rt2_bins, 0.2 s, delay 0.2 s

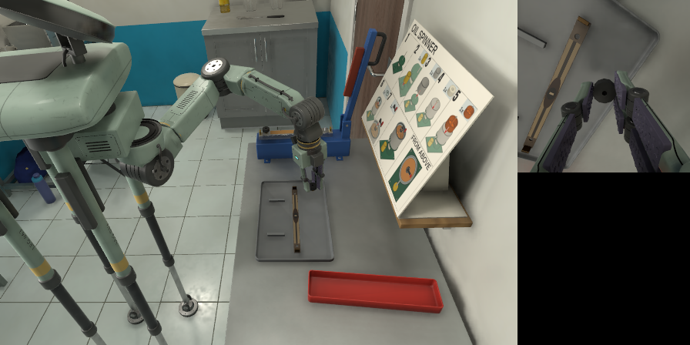R 690 4 75, 8 0 -100, 91 41 7, 23. Base. Camera 554 -779 778, -2 77 -63, 100 -4 -8

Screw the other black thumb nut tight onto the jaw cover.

0 131 149 139 126 108 150 215 128 128 128
